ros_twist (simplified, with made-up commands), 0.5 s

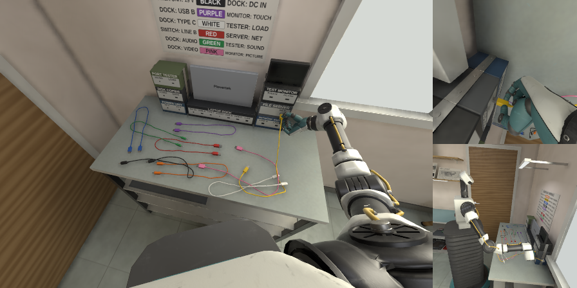R 573 -445 919, 78 63 -1, 0 -2 -100, 2, tips 17 34 106, 18 58 108, 7 45 62, -10 43 56, -22 42 51. Base. Head -13 52. Camera 70 -22 1490, 58 -13 -80, -22 -98 0

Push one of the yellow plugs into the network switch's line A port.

twist: {linear: {x: 0.014, y: -0.008, z: 0.001}, angular: {x: 0.00, y: 0.00, z: 0.00}}
gripper: {position: 0.000}
thumb: {thumb_x: 0.000, thumb_y: 0.000, thumb_z: 0.000}
index: {index_x: 0.000, index_y: 0.000, index_z: 0.000}
middle: {middle_x: 0.000, middle_y: 0.000, middle_z: 0.000}
ring: {ring_x: 0.000, ring_y: 0.000, ring_z: 0.000}
little: {little_x: 0.000, little_y: 0.000, little_z: 0.000}
cmd_vel: {linear: {x: 0.000, y: 0.000}, angular: {z: 0.000}}
head: {pan: 0.00, tilt: 0.00}
